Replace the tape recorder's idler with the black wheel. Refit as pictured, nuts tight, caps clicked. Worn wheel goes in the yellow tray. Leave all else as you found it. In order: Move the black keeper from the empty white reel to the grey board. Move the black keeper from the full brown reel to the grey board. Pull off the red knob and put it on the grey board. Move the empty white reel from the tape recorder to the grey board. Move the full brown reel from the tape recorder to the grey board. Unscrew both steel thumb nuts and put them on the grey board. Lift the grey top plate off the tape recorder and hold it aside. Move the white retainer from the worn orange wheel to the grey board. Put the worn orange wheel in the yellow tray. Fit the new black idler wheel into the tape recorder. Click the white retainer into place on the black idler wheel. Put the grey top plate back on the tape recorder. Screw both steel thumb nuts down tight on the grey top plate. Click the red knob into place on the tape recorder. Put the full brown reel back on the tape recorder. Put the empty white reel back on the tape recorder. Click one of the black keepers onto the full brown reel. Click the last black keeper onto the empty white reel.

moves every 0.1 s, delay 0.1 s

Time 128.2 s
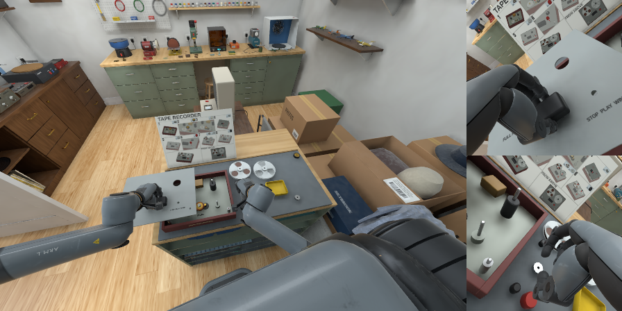C548 R502666334499600503469497595012t517527608i526566609m506544575r487540567e578622251 L416652318500600500521500402029t517476623i526431625m506430625r485430621e372558233 E481549

R449497494501500500500 L461499492e496485481
R449498494 L461498492
R449500494501500501500e464508513 L463497492
R449501493e469503521 L466498493
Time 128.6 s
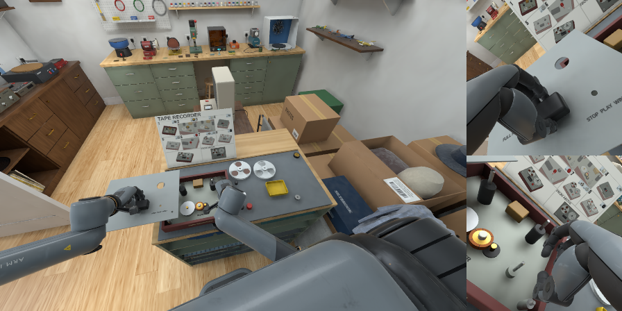C548 R479665331499600504470496595012t517527608i526566609m506544575r487540567e562627257 L399652315500600500521500402029t517476623i526431625m506430625r485430621e371552224 E481549

R451505493e477500533 L474499494
R455509495e481497539 L482498496
R469514497e487496533 L492497499
R482515498e494496522 L498498500
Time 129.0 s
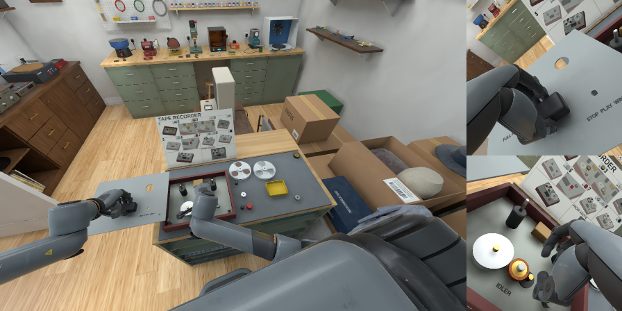C548 R460669329499600505470495595012t517527608i526566609m506544575r487540567e553626271 L390652313500600500521500402029t517476623i526431625m506430625r485430621e371550221 E481549

R493510498500500501500e499498511
L501497499
hold
hold
